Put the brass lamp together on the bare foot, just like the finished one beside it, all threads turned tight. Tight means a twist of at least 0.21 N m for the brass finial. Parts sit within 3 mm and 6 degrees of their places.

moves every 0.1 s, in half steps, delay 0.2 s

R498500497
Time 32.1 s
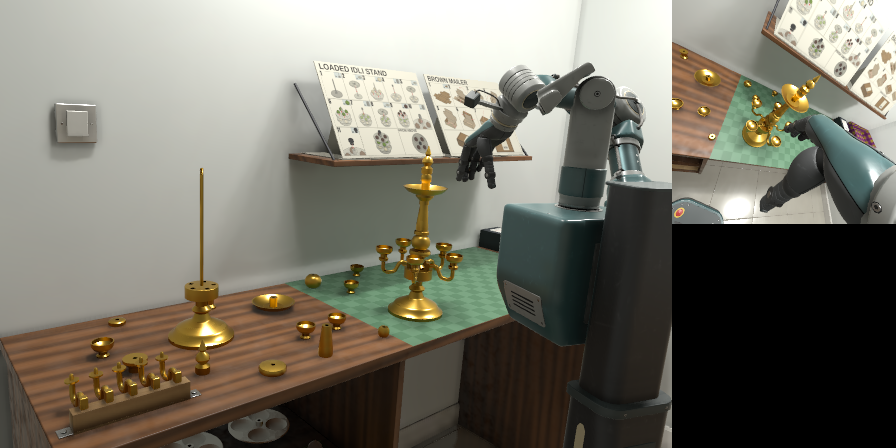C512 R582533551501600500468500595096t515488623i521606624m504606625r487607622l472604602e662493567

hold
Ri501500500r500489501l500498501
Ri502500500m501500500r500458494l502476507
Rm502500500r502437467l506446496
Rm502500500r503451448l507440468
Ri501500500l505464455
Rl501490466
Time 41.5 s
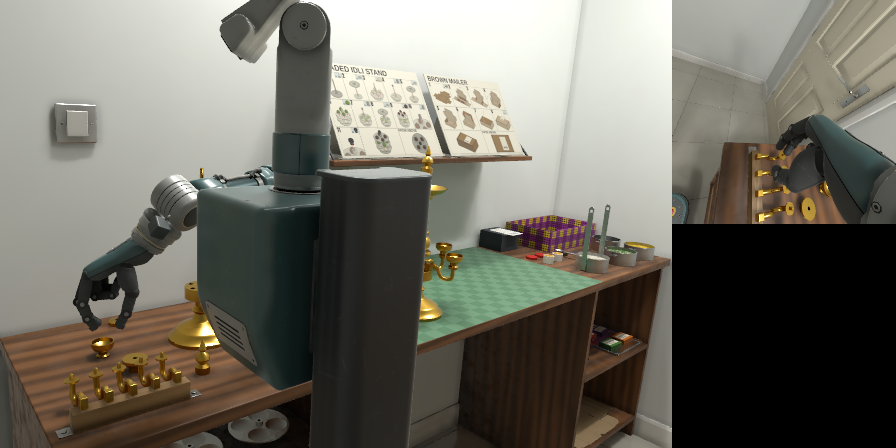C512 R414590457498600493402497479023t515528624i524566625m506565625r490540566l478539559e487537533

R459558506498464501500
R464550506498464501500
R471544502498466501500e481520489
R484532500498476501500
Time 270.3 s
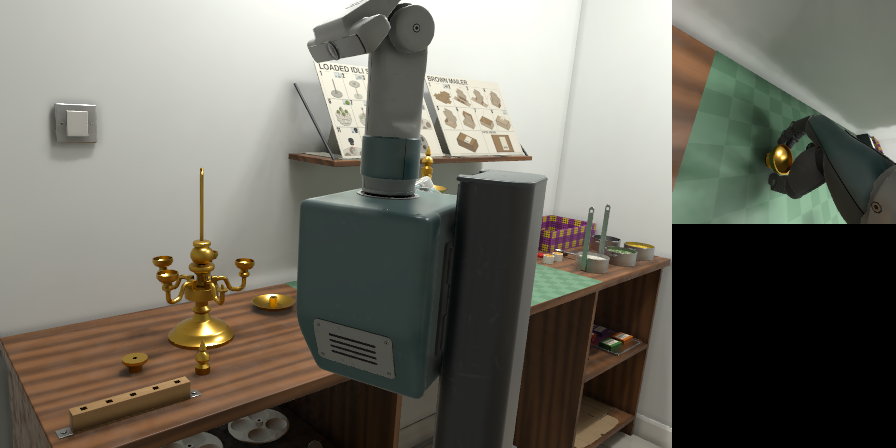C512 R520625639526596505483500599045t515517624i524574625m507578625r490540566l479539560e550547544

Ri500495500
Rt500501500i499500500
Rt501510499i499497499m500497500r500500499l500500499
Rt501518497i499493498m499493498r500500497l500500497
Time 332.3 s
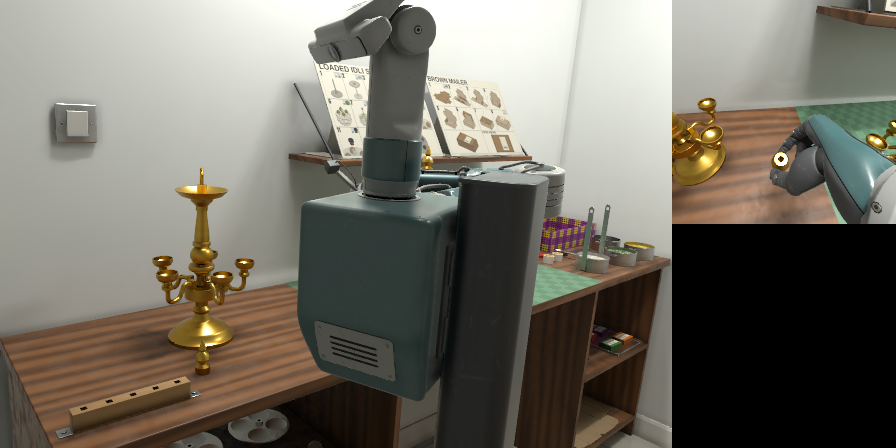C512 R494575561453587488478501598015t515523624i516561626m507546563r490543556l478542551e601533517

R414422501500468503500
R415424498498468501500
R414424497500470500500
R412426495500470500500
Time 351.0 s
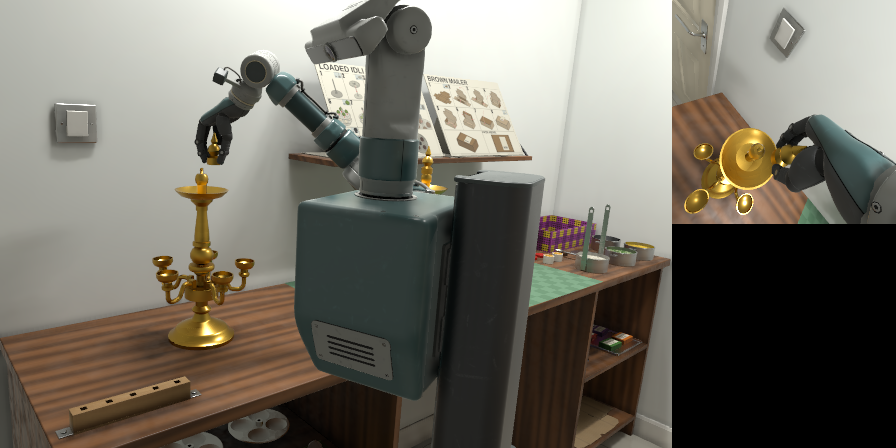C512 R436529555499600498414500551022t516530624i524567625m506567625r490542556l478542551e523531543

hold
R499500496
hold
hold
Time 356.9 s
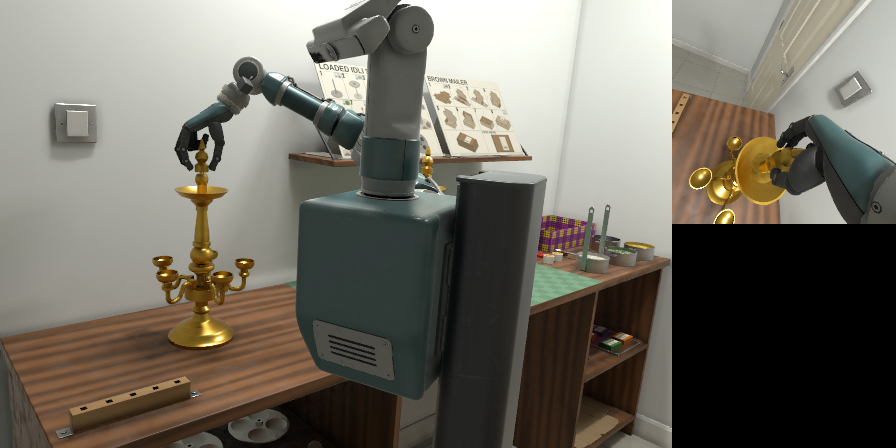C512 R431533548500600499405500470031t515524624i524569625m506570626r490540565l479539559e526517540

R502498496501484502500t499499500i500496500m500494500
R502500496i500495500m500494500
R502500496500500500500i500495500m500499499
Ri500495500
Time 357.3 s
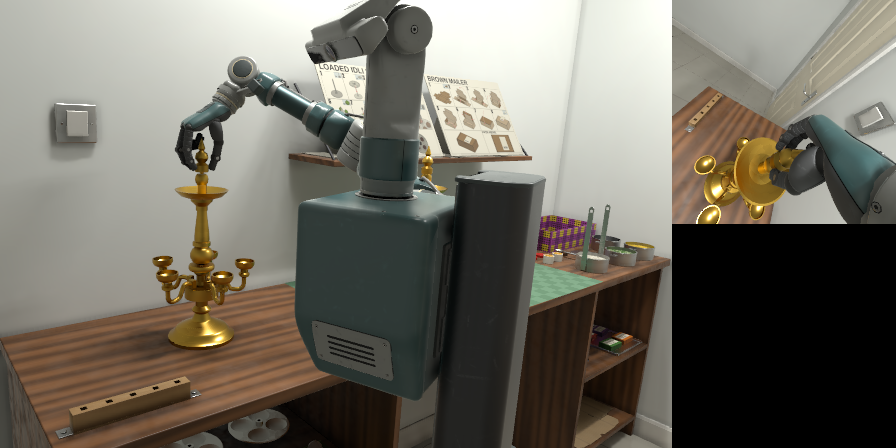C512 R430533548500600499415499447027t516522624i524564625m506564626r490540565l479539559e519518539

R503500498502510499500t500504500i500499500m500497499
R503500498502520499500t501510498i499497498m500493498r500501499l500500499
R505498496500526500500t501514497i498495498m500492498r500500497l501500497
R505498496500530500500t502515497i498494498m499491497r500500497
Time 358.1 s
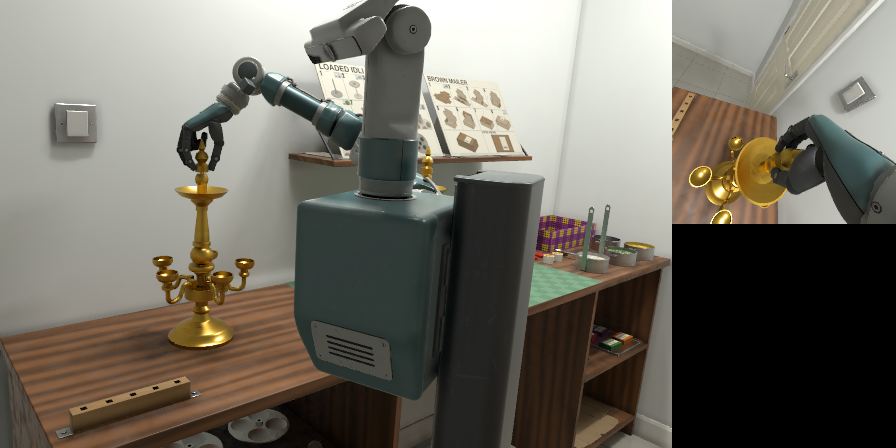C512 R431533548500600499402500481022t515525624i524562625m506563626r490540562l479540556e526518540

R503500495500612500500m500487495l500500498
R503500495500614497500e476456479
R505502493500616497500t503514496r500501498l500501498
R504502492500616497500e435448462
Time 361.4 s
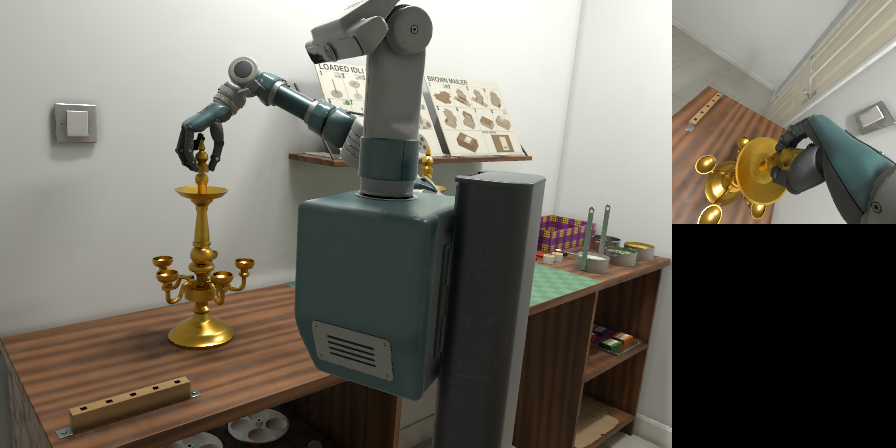C512 R431533548500600499414499449023t515526624i524562625m507565625r490540563l479539557e521516539

R500498500500558500500t502514497i499493498m500492497r500500497l500500498
R502498499500588497500t501516496i499492498m500491497l500500498e548480500
R502498499499606498500r500501497l500500498
R500500497500610500500m500490496l500501498
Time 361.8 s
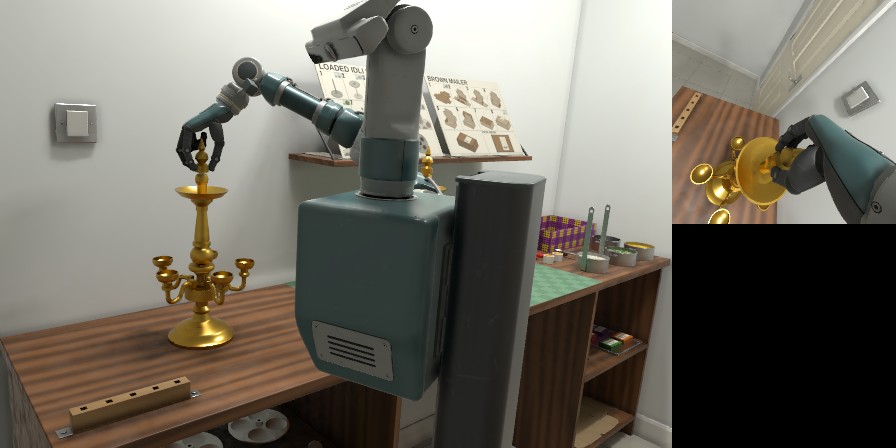C512 R431533548500600499403500475022t516526624i524562625m506565625r490540560l479540554e527516540

R500500497500610500500e498456481
R502500496499612498500r499501499l500501499
R502500496500614497500
R502502496500616497500e431450460
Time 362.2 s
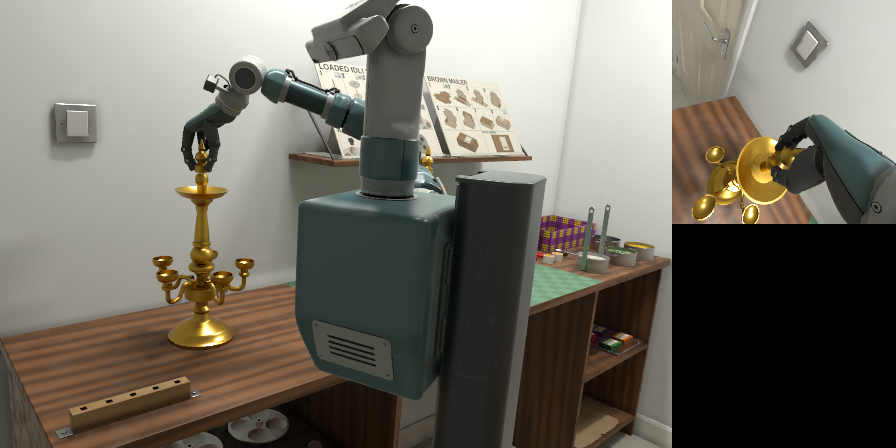C512 R431533549499600499413500550022t516527624i524562625m507565625r491541557l479540552e532509538

R502502496500616497500r500501499l500501499
R503502498499616498500e406466449
R503502495499600498500
R503502495499576498500t501514496m499491497
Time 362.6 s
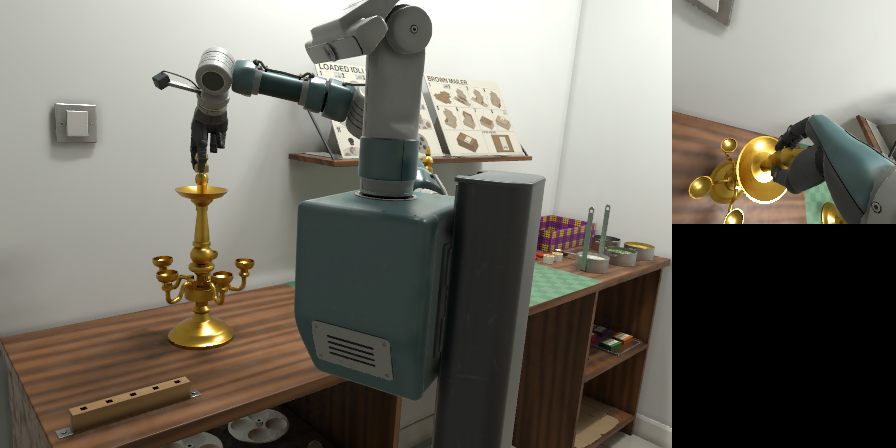C512 R430533549499600500478500598022t516527624i524562625m507565625r490542556l478541551e519498530

R503502495499528498500t501506499i499497499m500496499
R502502493499478498500t500499500i500501500m501500500
R502502493499434498500i500501500m500501500e552506528
R502502493499404498500t499499500i500501500m500502500
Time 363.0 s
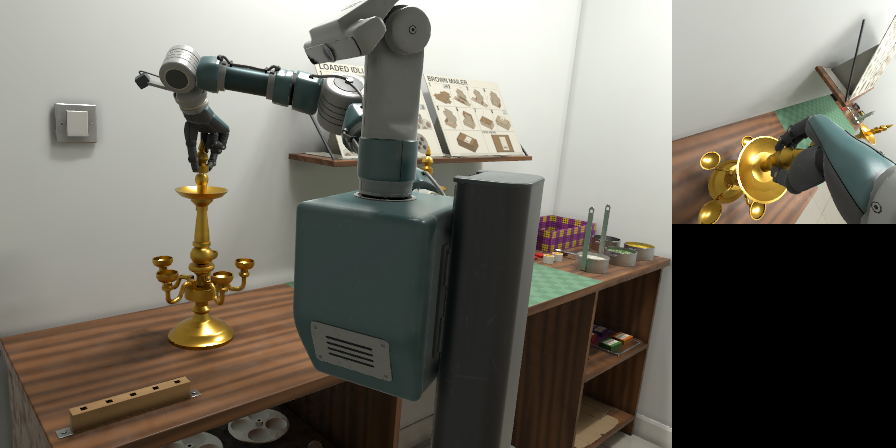C512 R431533549499600501530499595023t516526624i524562625m507565625r490543556l478542550e507496523

R501498494500388500500t499498500i500501500m500502500
R499498493501382502500t499496500i500503500m500504500e583544547
R499498493501382502500t499495500i499508499m500505500r500499504l501498503
R499496493500384503500t499498500r500499503l501498505
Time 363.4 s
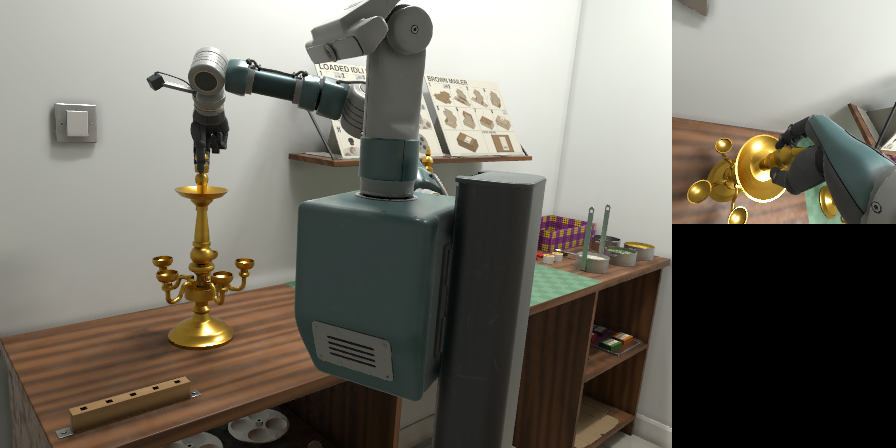C512 R431533549500600500471500596027t516524624i525566626m507567625r490543556l478542550e521499531

R502496496500386503500i499504500m499502500r500498507l500499504e535552528
R502496499500388503500t500502500m499499500r500498506l500499505
R500496497501388504500t500506500i500496500m500495500r500499506l500499505
R500498497500388503500i500495500m500495500
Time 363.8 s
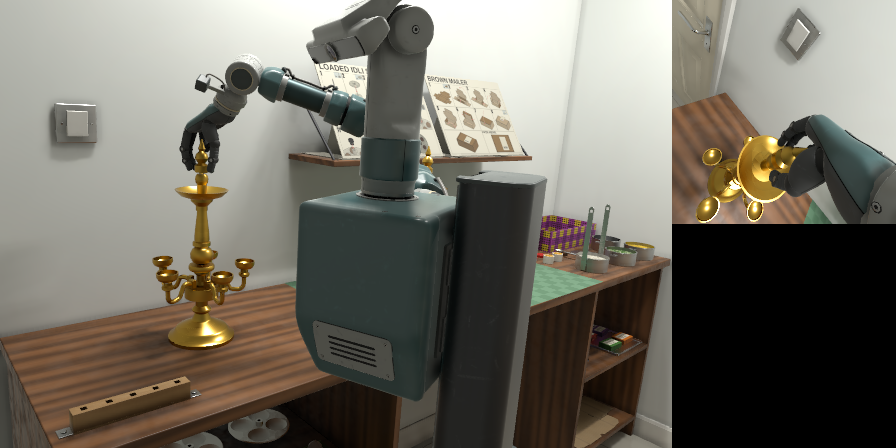C512 R431533549501600499410501543037t515521624i524573625m507572625r490541560l479540555e532509538

R500498497500402503500t500504500i500495500m500495500
R499498496500422503500t500504500i500495500m500494500
R501498494501448502500t500499500i500495500m500494500
R502498496501476502500i500495500m500500499
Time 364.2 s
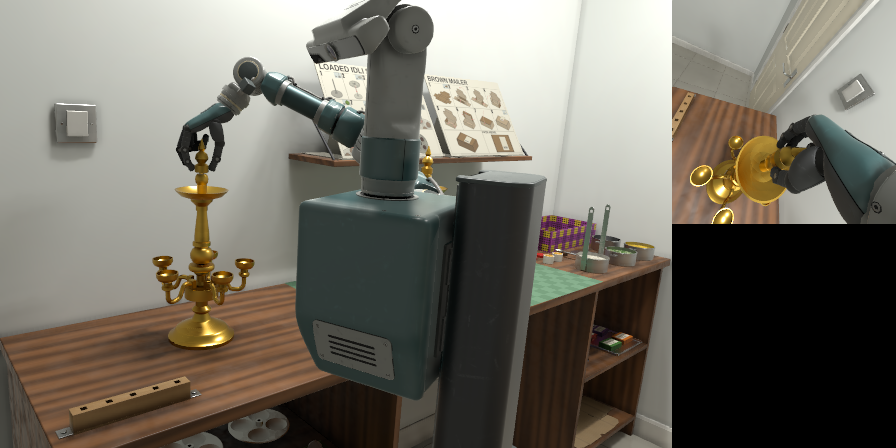C512 R431533549500600499405500468027t515525624i524568625m506567626r490540566l478539560e525516540

Ri500495500m500501499
Rt499503499i500499499m500498499
R502500496t500509499i499497499m500493499r500500499l501500499
R502500496t500514497i499494498m500491498r500500497l501500497
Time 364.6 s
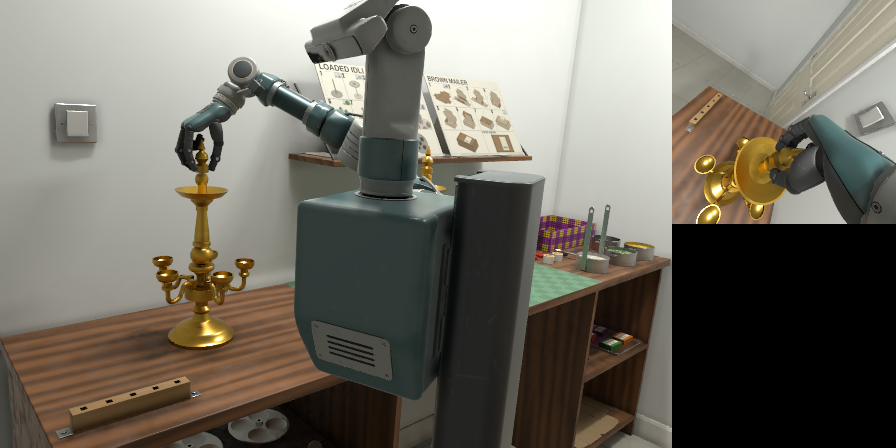C512 R431533548499600499416499446026t516524625i524564626m506565625r490540566l478539560e520517539

hold
R502500496502512499500r500500497l501500497
R502498496502534499500t501512497i499494498m499492497r500500497e531494504
R502498496500562500500t501513497r500500497l501501498
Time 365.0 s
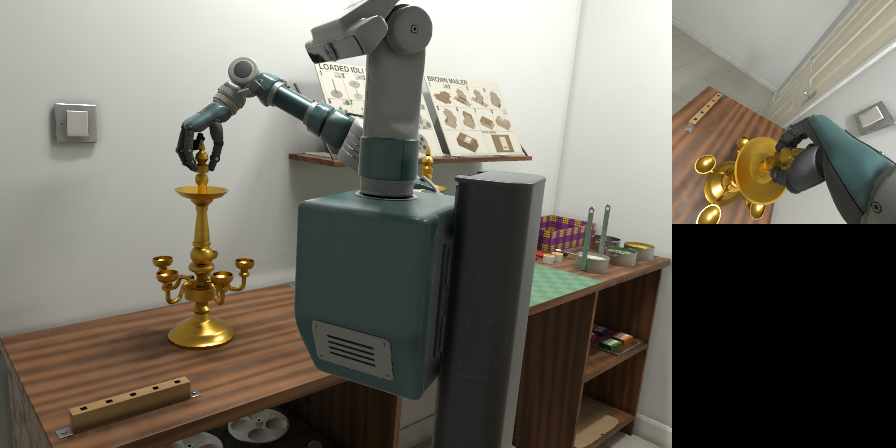C512 R431533548500600499415499447023t516526624i524563625m507564626r490540563l479539557e520517539

R502500496499588498500t502514496i499494498m499491496r500500497l500500498
R502500496499604498500t502517496i499493498m500490496r500500497l500500498
R502500496500610500500i499492498l500500498e531468491
R502500496500610500500t503516496m500489496r500501498l500501498
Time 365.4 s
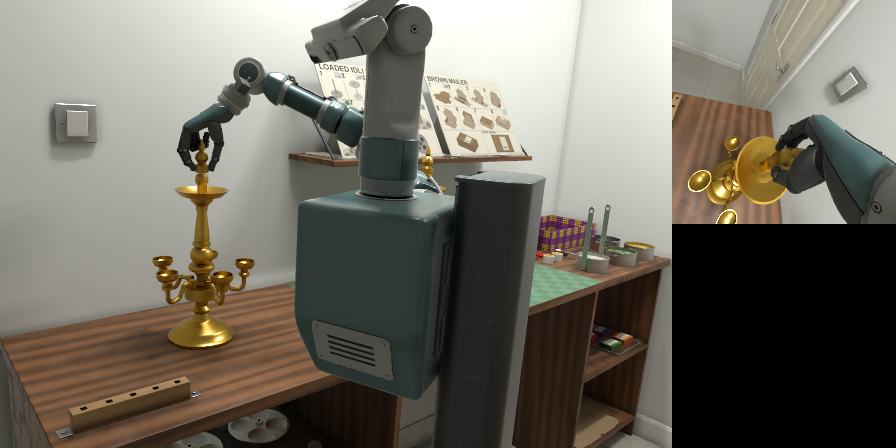C512 R431533549500600499400500495023t515526624i524563625m506564625r490540560l479539554e528516540

R501500494500612500500
R501502494499614498500e459448471
R501502494499616498500i498491497r499501499l500501499
R501502494500616497500
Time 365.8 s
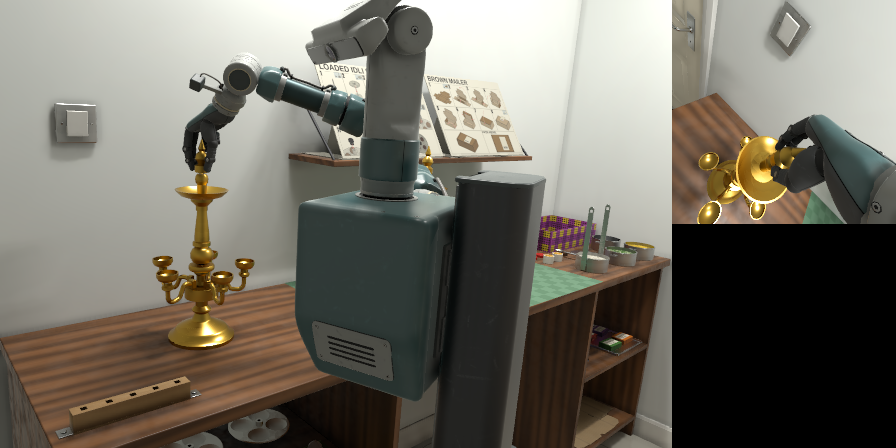C512 R431533549499600500427500568022t516527624i524564625m506565626r491540558l479540552e531508537

R501504494500616497500e410464454
R501504494499608498500r500501499l500501500
R501502494499586498500
R501502494499550498500t501510498i499495499m500493498
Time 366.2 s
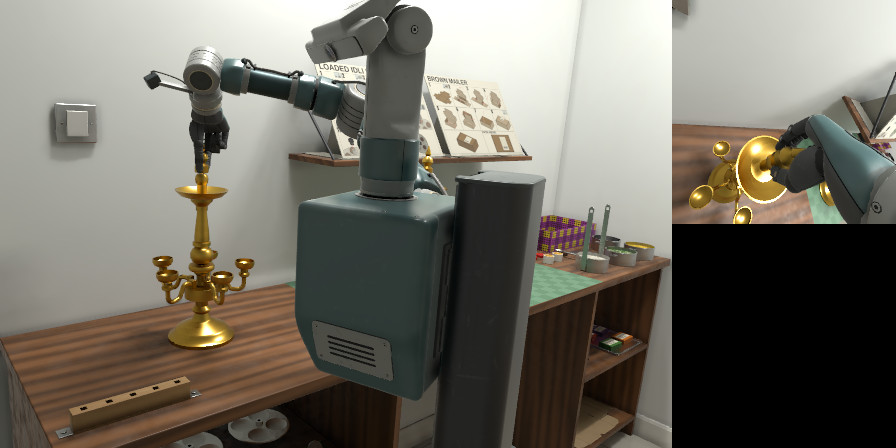C512 R431533549499600500500500600022t516527624i524564625m506564625r490541557l478541551e516498529

R501502494500500497500t500502500i500499500m500499500r500499500l500499500
R501502494499452498500t500499500i500501500m500501500e538502519
R501502494500414500500t500499500i500501500m500501500
R501502494500394500500t500498500i500502500m500502500
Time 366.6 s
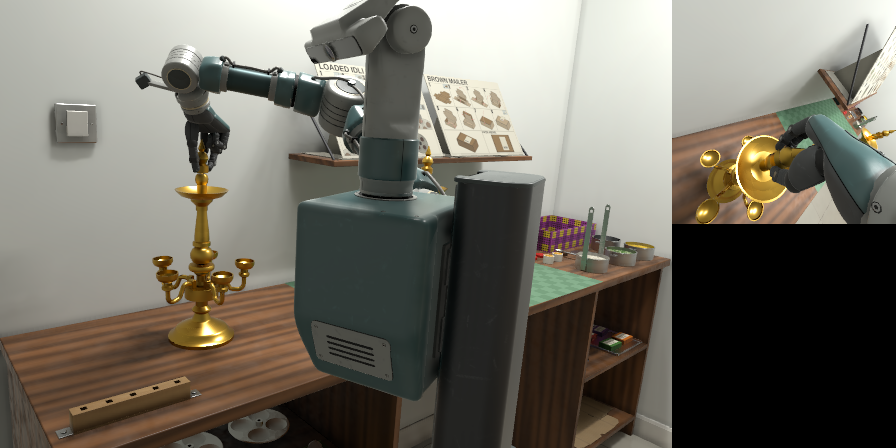C512 R431533549500600501522499598024t517526625i524564626m506565626r490541556l478541551e507497524

R501498494501386502500t500498500i500502500m500502500e584538546
R499496493501386502500t499495500i500506500m500507500r500500503l501500501
R501496492501386502500t499497500r500499504l501499503
R502498496500386503500m500503500r500501505e542552531
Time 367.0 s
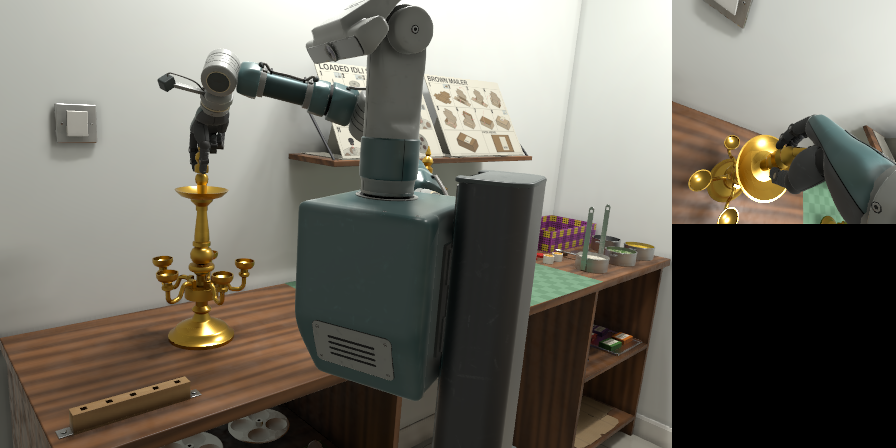C512 R431533549500600500449500586029t516524625i524567626m506568626r490541557l478541551e523502533

R502498499500388503500i499501500r500500505l500499505
R502496499500390503500t499506500i499494500m500495500r500500506l500499506
R500498497501388502500t499507500m500494500
R500498497501394502500i500494500m500494500r500500502
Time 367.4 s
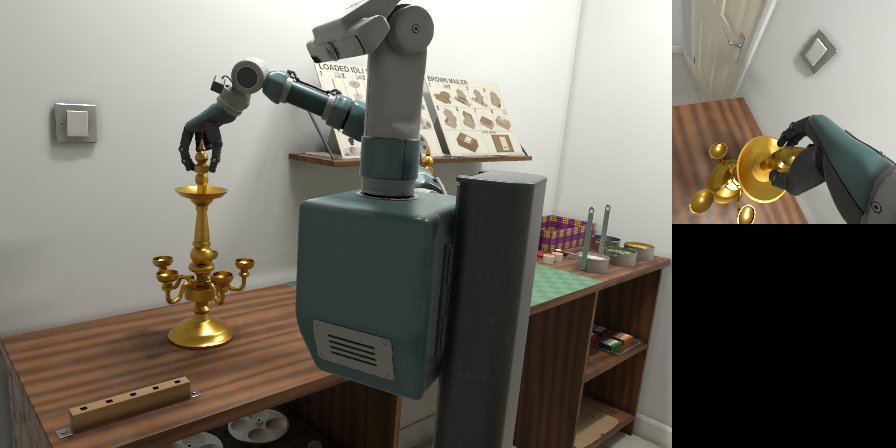C512 R431533548500600500402500521036t516521625i524572626m506572626r490541563l478539556e532511539

R500500497501414502500i500494500m500494500
R502500496500438500500t500501499i500494499m500494499
R502500496500468500500t499504499i500498499m500498499
Rt500511497i499496498m500497498r500500499l501500499
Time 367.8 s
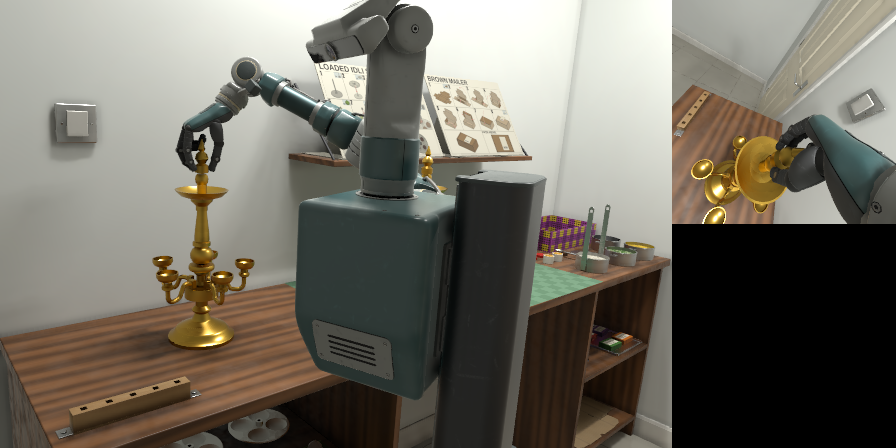C512 R431533549499600500411499455025t516525625i524565626m506565626r490540566l478539560e523517540

Rt501519495i499494498m500495497r500500497l501500497
R502498496500500500500t501520495i499491498m500492497
R501498494500506500500m500491497r500500497l501500497
R501498494500526500500i499490497r500500497
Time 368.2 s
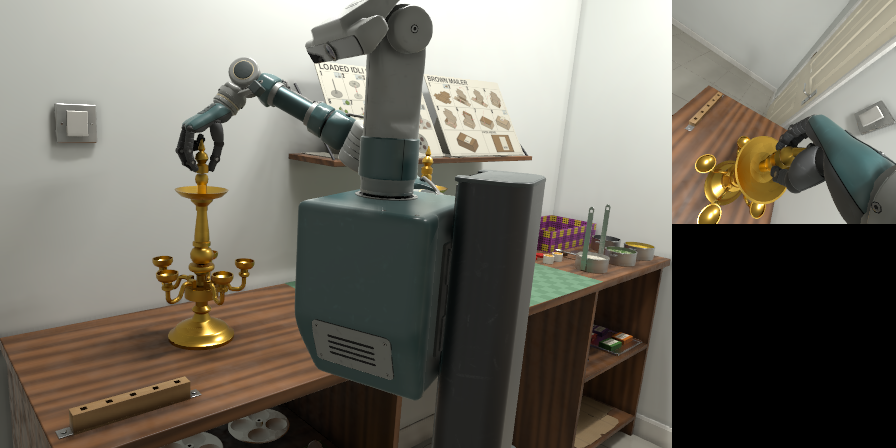C512 R431533549500600499415499447023t516527624i524564625m506565625r490540564l479539558e520518539

R501498494502554499500r500500497l501500498
R500498497500582497500r500500497l500500498
R500498497499600498500
R500500497500606500500t503519495i498492498r500501497l500501498e539474495
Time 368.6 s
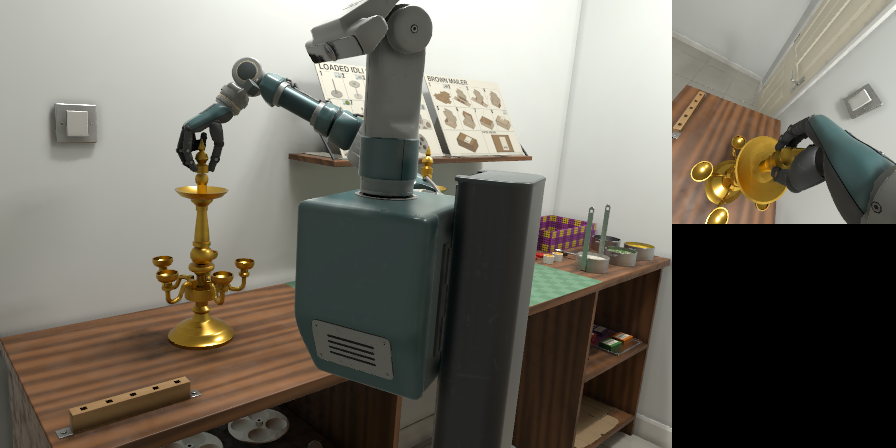C512 R431533549500600500404500471022t514527625i524563625m507565626r490540561l480539555e524518540

R501500494500608500500
R501500494500612500500
R499502496499614498500t504518495i498490497m499490496r499501498l500501499e466454476
R499502496499616498500
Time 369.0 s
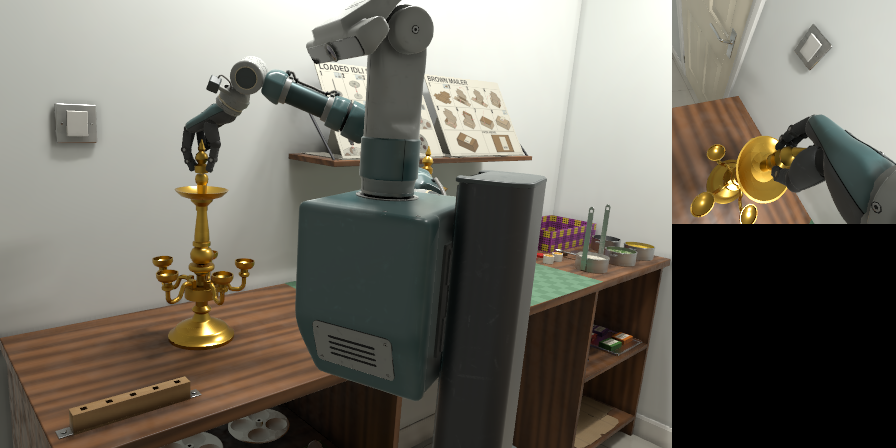C512 R431533549500600500411500546022t515528625i524564626m507566626r490541558l479540552e531513539

R499502496499616498500
R500502497499616498500m500491497r500502499l500501499e414460455
R500502497499612496500
R501504494499592496500e421472451
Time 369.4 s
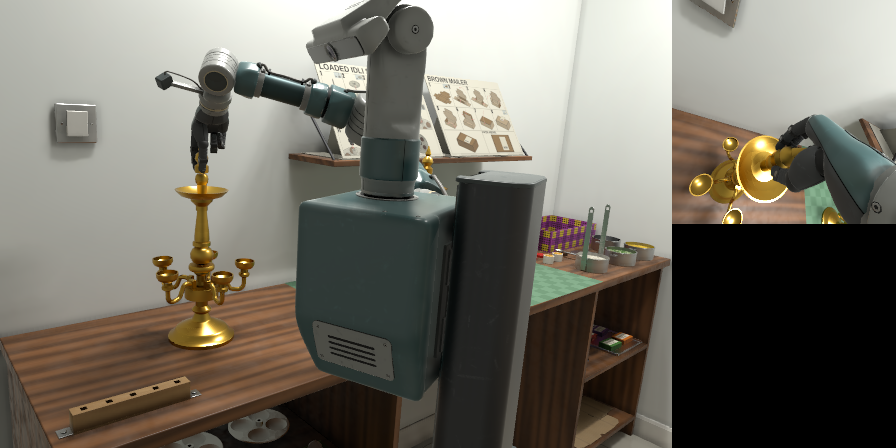C512 R431533549498600500474500597022t515527625i524564626m506565625r490542556l479541551e522503533

R501504494500564497500t502514496i499493498m500493498
R501502494499514498500t501505499i500498499m500498499e487490487
R501502494499466498500t500499500i500501500m500501500r500499500
R502502496500424500500t500498500i500501500m500501500
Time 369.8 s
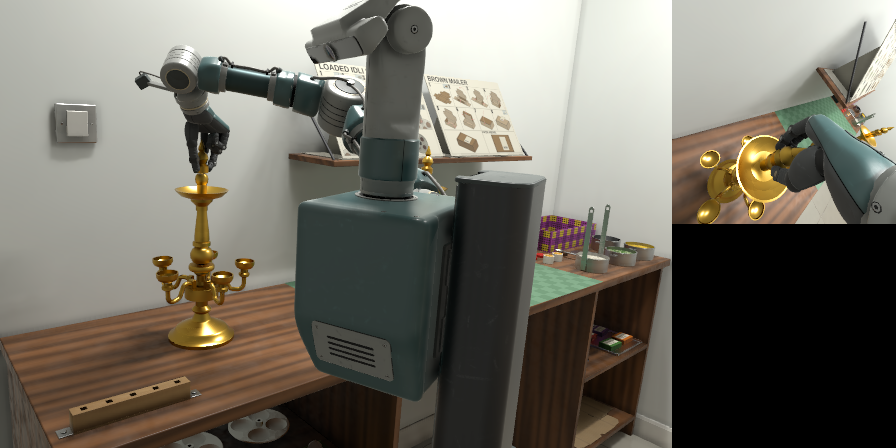C512 R431533549499600501531499595023t516527625i524564626m506565626r490543556l478542551e507497524

R501502494500398500500t500498500i500501500m500501500e581524545
R501498494500386500500t500498500i500502500m500502500
R501496494500386500500t500495500i500506500m500505500r500500502l500499501e579544542
R501496494500386503500i499506500m500507500r500500504l501498503
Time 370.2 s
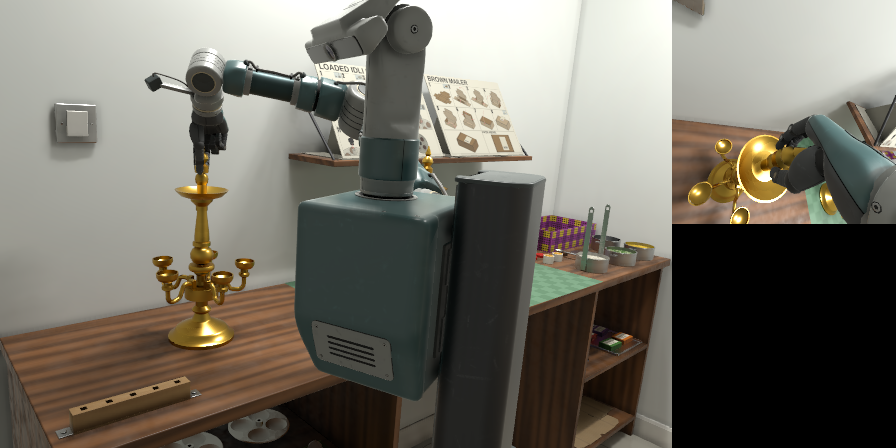C512 R431534549500600500474500596027t516525625i524566626m506568626r490542556l478542551e518499530

R502496496500386503500t499497500m500503500r500499503l501498505
R503498498501388502500t499500500r500498506l500499503e527548525
R502498499501390502500t499505500i500496500m500497500r500498507l500499506
R500496497500388503500t500507500i500494500m500494500e471548515
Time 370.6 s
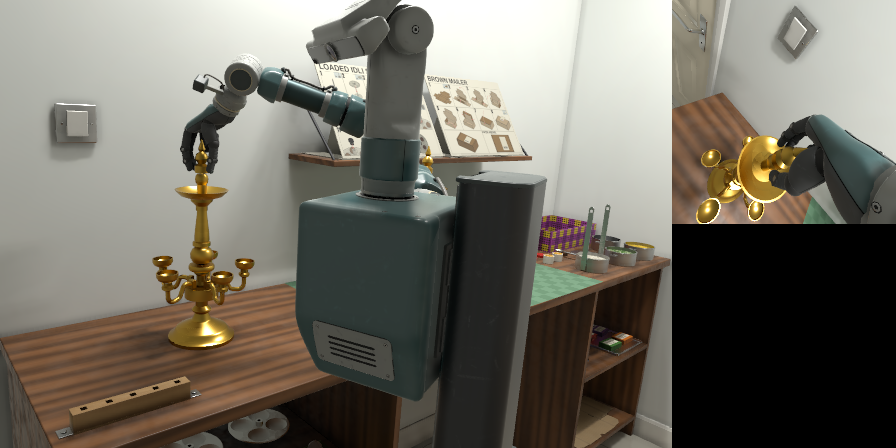C512 R431533548500600500411500546037t515521625i523572626m506573626r490541560l479540555e531509537

R500498497498388501500t500506500i500494500
R500500497498406501500t500506500i500494500m500494500
R499500496501430502500t500500499i500494500m500494500
R501500494501460502500t499500499i500498499m500497499
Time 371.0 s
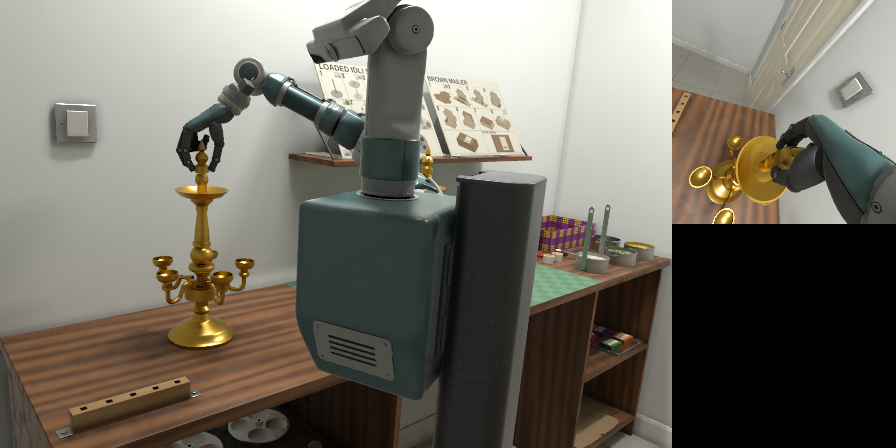C512 R431533549500600499405500469026t515526625i523566626m506567626r490540566l479539560e526517540

R502500496t499509498i500497499r500500499l500500499
Rt500518496i499495498m500497498r500500497l501500498
Rt500522494i499492498m500493497l501500497
R499498496500502500500t500519495r500500497
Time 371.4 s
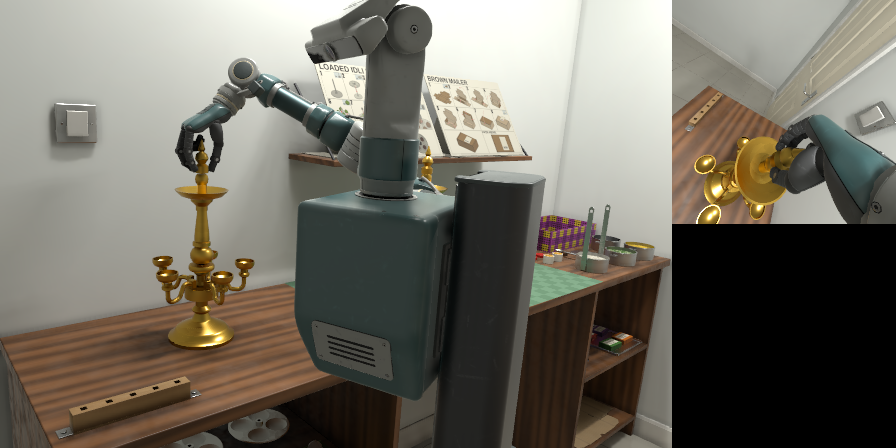C512 R431533548499600499415499447024t516526625i524564626m506565625r490540566l478539559e519519539

R499498496500520500500m500491497r500500497l501500497
R499498496502544499500r500500497e535492506
R500498497500574497500r500500497l500501498
R499498496499596498500r500500497l500500498
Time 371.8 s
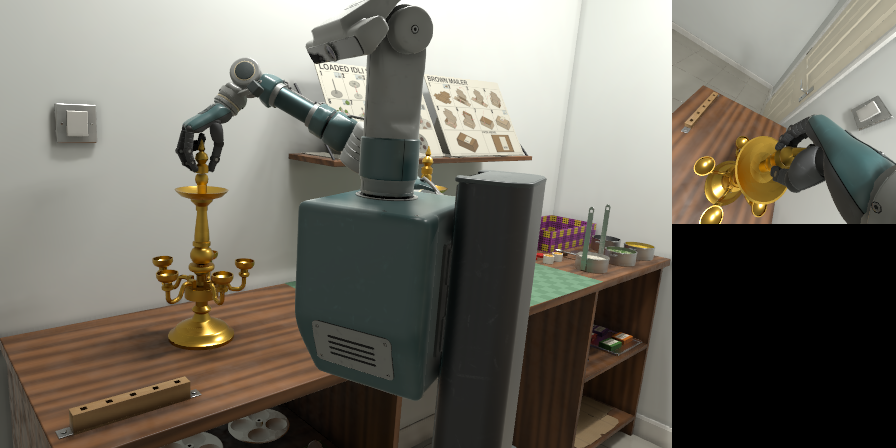C512 R431533549500600499411499455022t515527625i524564626m506565625r490540562l479539556e521519539

R499498496500606500500
R499500496500608500500t502519495r500501498l500501498e525466490
R499500496500612500500
R500500497499614498500
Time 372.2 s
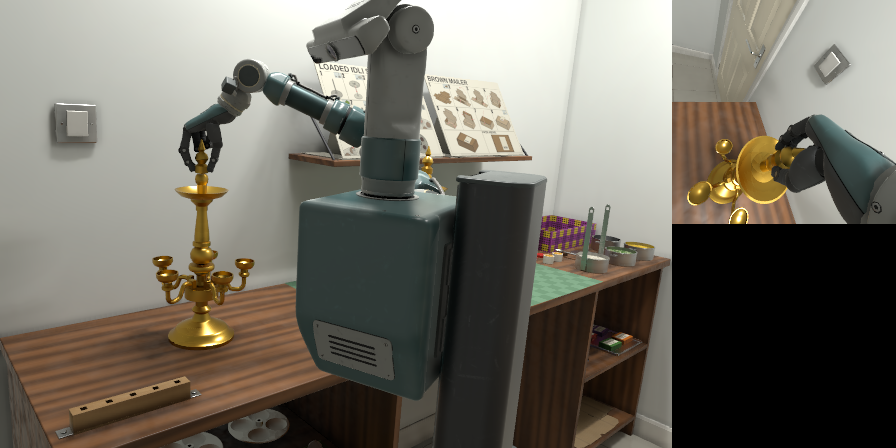C512 R431533549500600500402500522022t514527625i524563626m506565625r491539559l479539553e530515540

R500502497499614498500t503518494i498492497m499491496r499501499l500501499e452454471
R500502497499614498500
R500502497499616498500
R500502497499616498500t503518495m500491497r500501499l500501499e407468453
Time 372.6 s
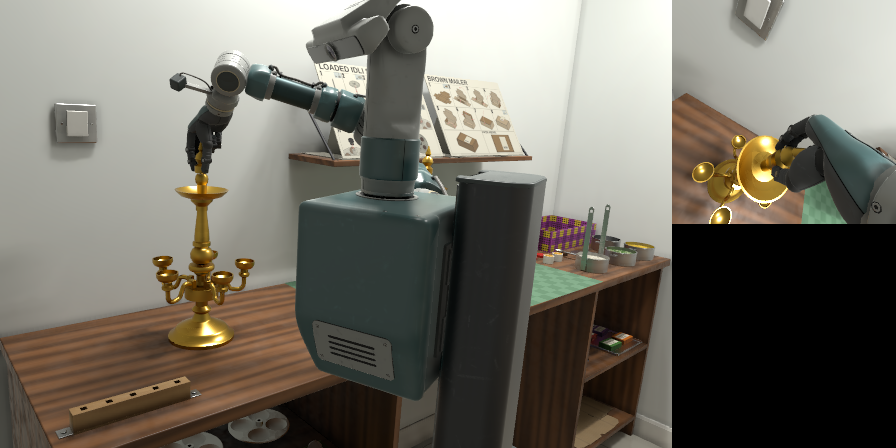C512 R431533549500600500449500586022t515528624i524564625m506566625r490541557l478541552e526506536

R502502496499600498500e418470450
R502502496499574498500t503517496i499493498m500493498e437476455
R501502494499528498500t501507498i500497499m500496499
R501502494499480498500t500499500i499500500m499500500r500499501l500499501
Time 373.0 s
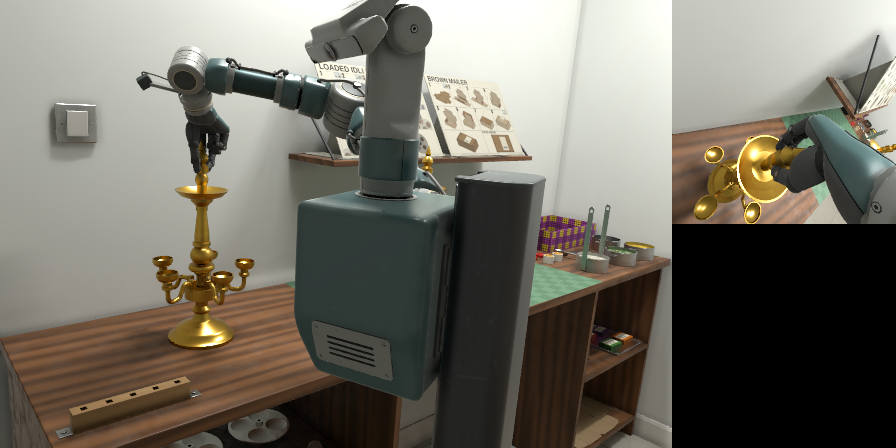C512 R431533549499600501522499597022t515528624i524564625m506565625r490542556l478542551e510498526

R502502496498436501500i500501500m500501500
R501500494498404501500t499498500i500501500m500502500e580518544
R502498493500388500500t499498500i500502500m500502500
R502496493501384502500t499496500i500503500m500503500
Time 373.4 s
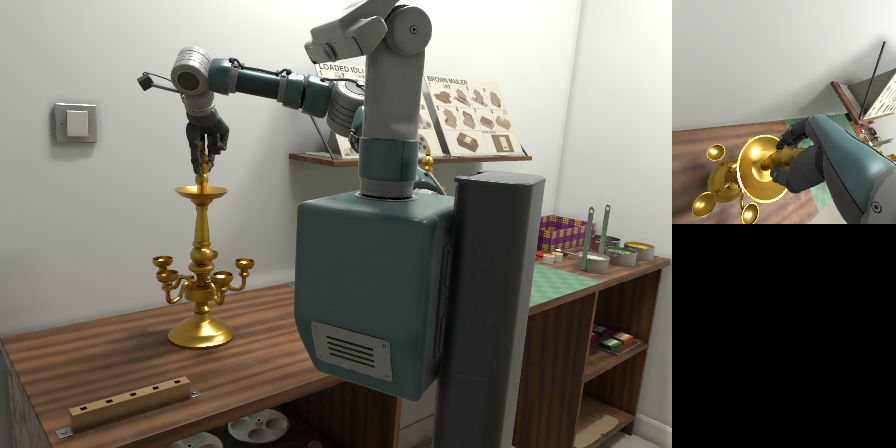C512 R431534549500600500501500600026t516525625i524566625m505567625r490541557l478541552e512497526

R501498494501384502500t500496500i500505500m501504500r500500502l501499503e572550540
R500498497501384502500i500505500r500499506
R499496496500386503500t500499500i500503500
R500496497500388503500t500502500i500499500m500499500r500500506l500499506e510546520
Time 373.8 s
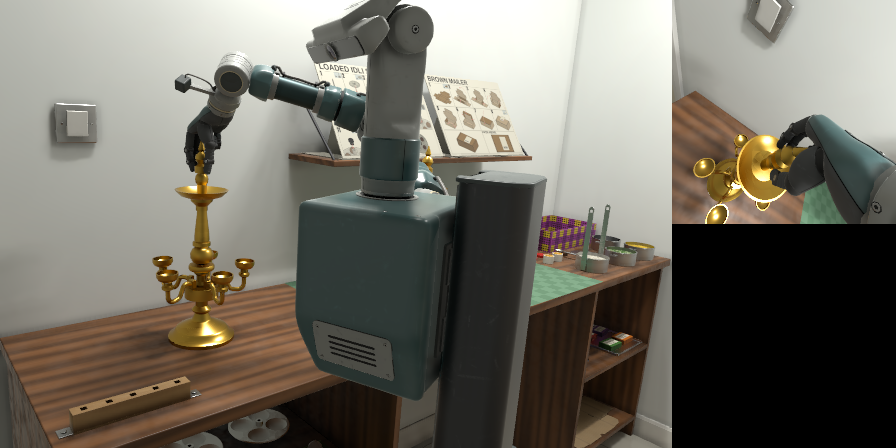C512 R431534549501600500427500568034t515522624i524570625m506571625r490541559l478540553e528505535

R502496499500388503500t500506500i500495500m500495500e482546516
R502496499500388503500i500495500
R500500497500400503500t500505500i500495500m500495500
R501500494500422503500t499500500i500495500m500495500l501500500
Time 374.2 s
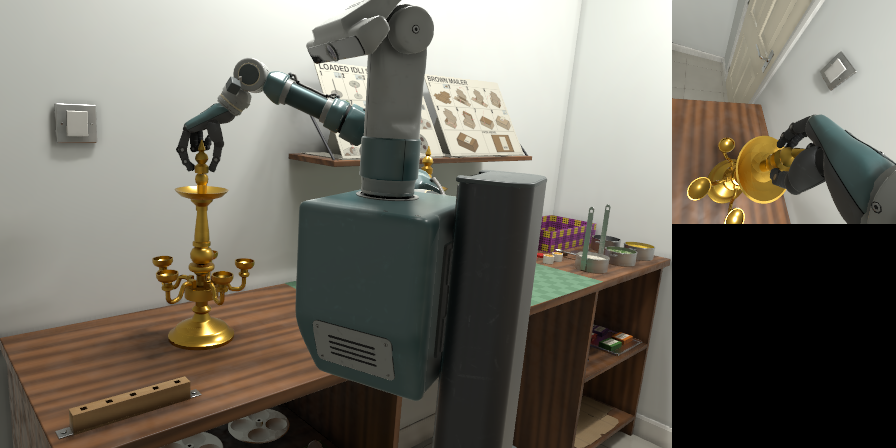C512 R431533549501600500400501493029t515525625i524569625m506569625r490540565l478539559e530514540

R501498494501450502500i500495500m500495500
Rt500502500i500499500m500499500
Rt500510498i499498499m500498499r500500499l500500499
R503500498500500500500t501518495i499495498m500496497r500500497l500500497
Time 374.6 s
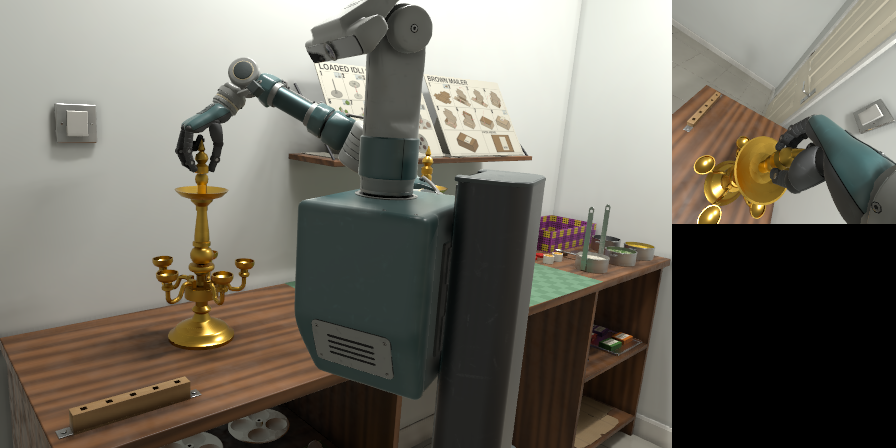C512 R430533548500600500415499447025t515524625i524564626m506564626r490540566l479539560e520518539

R502500496t501520494i499492497m500492496
Rt501518495r500500497l501500497
R499498496500514500500t500512497i499494498m500494498r500500497
R499498496500538500500l501501498
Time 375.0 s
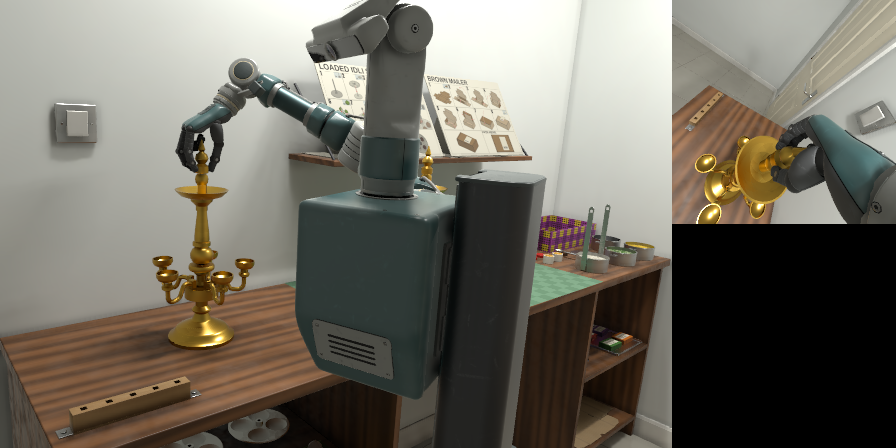C512 R431534549500600499415499447023t516527624i524564625m506565625r490540563l479539557e519518539

R502498496500566500500t501514497r500500497l500500498
R502498496499590498500t501513497i499495499l500500498e556484504
R499498496499604498500t502513497r500501497l500500498
R499498496500608500500i499494499l500501498
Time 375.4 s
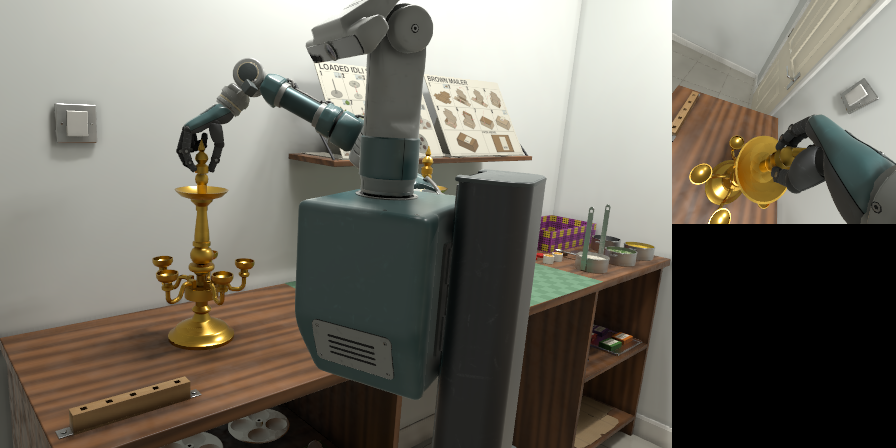C512 R431534549500600500402500478023t515527624i524564625m506565625r490540560l479540554e525518540

R499500496500610500500t503515496i499493498m499492497e505464486
R499500496499612498500t503517496i499492498m499491497r499501499l500501499
R499500496499614498500t503518495l500501499
R499502496499616498500r500501499e438452467
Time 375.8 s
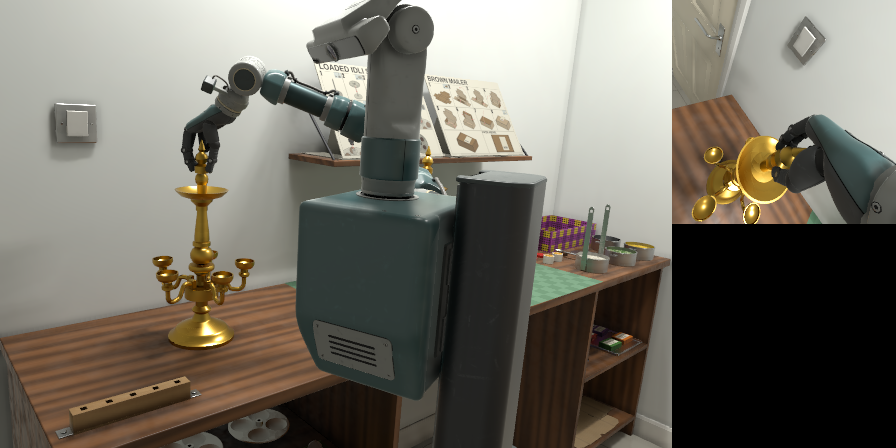C512 R431533549500600500415500553023t514527624i524564625m506565625r490541557l479540552e531512539

R500502497499616498500r500501499l500501499
R500502497500616497500
R500502497499606496500e412470449
R501502494499584496500e426470448
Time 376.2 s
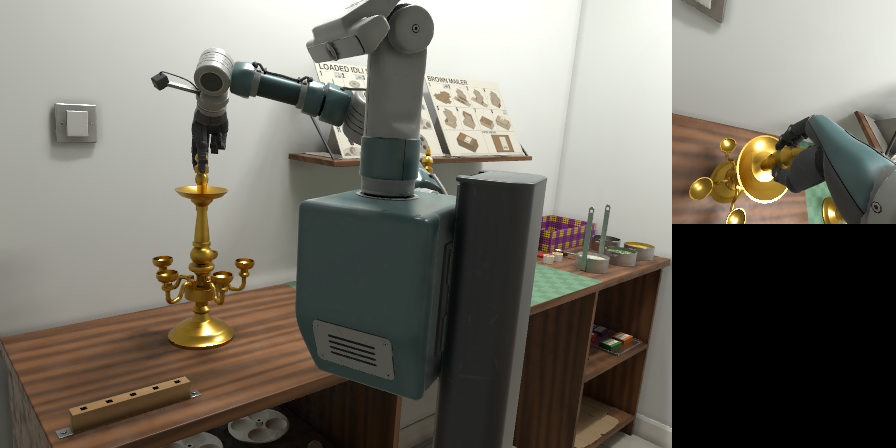C512 R431533549498600500482500598022t514527624i524564625m506565625r490542556l478542551e520502532

R501502494499544498500t502510498i499496499m500495499
R501502494500494500500t500501500i500499500m500499500
R502502496499448498500t500499500i500501500m500501500
R501502494499412498500t500499500i500502500e571514538
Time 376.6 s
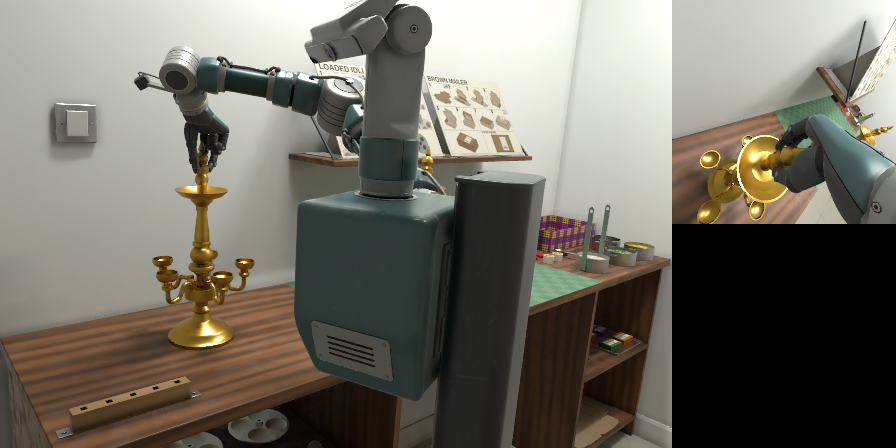C512 R431533549499600501529499596023t514527624i524564625m506565625r490542556l478542551e507497524

R501500494500392500500t500498500i500502500m500502500
R502496493501386502500t500498500i500503500m500502500e587538546
R503496495500384500500t500495500i500506500m500506500r500498502l500499501
R501498494500384500500t500497500m501505500r500498506l501498505
